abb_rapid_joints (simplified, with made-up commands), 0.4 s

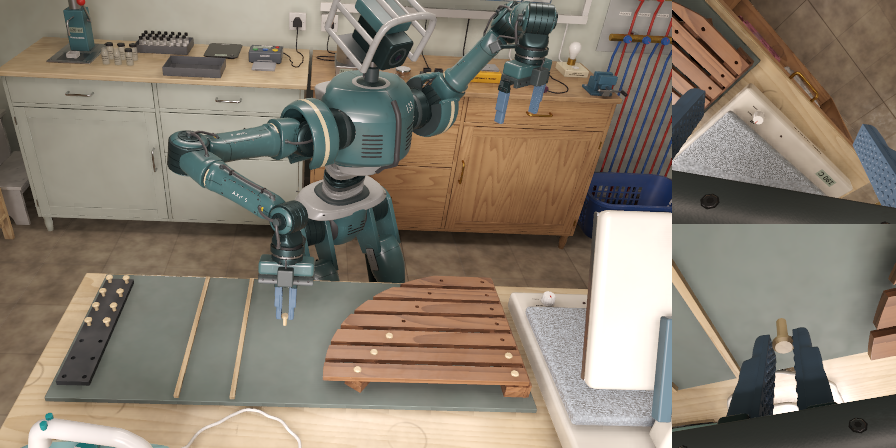R joints 15 97 -21 112 81 -74 59, 391 -491 119, 21 -16 -96, 60 80 -1, 15. L joints 152 19 -122 75 -35 102 -135, 414 117 451, 1 0 -100, 0 100 0, 110. Torso joints 408. Base. Camera 1175 -984 952, -66 52 -55, 59 81 5
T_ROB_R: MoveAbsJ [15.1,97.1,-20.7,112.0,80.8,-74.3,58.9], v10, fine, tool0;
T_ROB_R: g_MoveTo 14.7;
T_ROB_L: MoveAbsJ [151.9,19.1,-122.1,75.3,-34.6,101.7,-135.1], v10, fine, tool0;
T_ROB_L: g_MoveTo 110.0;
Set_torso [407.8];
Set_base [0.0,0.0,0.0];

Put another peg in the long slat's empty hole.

T_ROB_R: MoveAbsJ [32.3,69.2,-21.8,111.0,64.7,-97.8,51.4], v300, fine, tool0;
T_ROB_R: g_MoveTo 0.0;
T_ROB_L: MoveAbsJ [151.9,19.1,-122.1,75.4,-34.6,101.6,-135.1], v10, fine, tool0;
Set_torso [408.6];
Set_base [0.0,-0.2,0.0];
